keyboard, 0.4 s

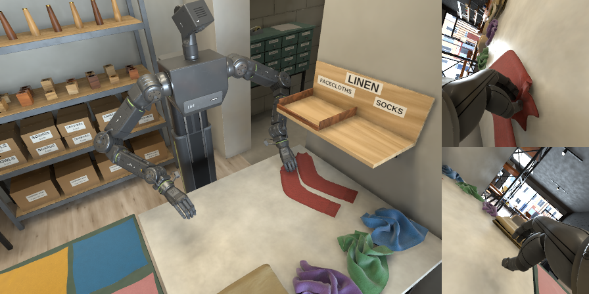R -181 786 675, 37 86 -34, 60 -50 -63, 42, tips 12 12 105, 18 66 105, 4 67 105, -10 67 102, -23 69 92. L 274 894 1021, 32 95 0, -2 0 100, 8, tips 13 -33 102, 17 -52 104, 3 -54 104, -10 -52 102, -23 -54 92. Base. Camera 907, -4 58 81, 100 8 0

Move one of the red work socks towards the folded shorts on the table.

L> s3 x7 thumb 0 -3 0 index -1 3 1 middle 0 2 0 ring 0 2 0 little 0 2 0
